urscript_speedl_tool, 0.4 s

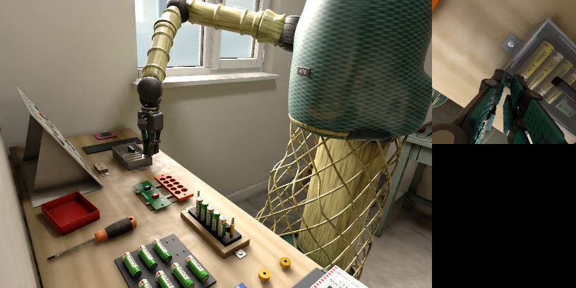R -222 426 952, -1 100 0, -87 -1 49, 11. Base. Camera 484, 2 38 93, 100 -6 0

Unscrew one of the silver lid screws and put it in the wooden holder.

speedl(in_tool([0.009, -0.022, -0.003, -0.01, 0.00, 1.86]), a=5)
rq_move(215)
set_base([0.000, 0.000, 0.000])
